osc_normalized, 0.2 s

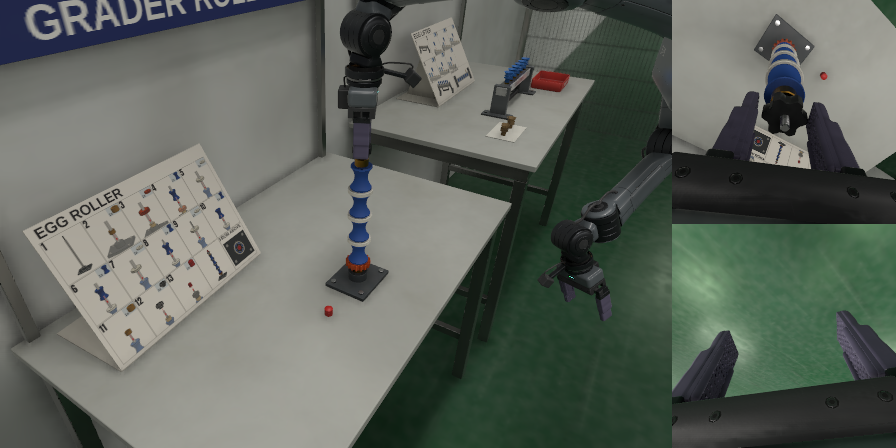R 84 63 640, -40 -8 -91, 69 -69 -24, 94. L 607 299 1073, 0 0 -100, -26 97 0, 47. Base. Camera 337 1112 1450, 31 -78 -55, -93 -37 0

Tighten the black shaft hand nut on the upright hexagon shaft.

[0.000, 0.000, 0.000, 0.000, 0.000, 0.000, -1.00, 0.000, 0.000, 0.000, 0.000, 0.000, 0.000, 0.07, 0.000, 0.000, 0.000]
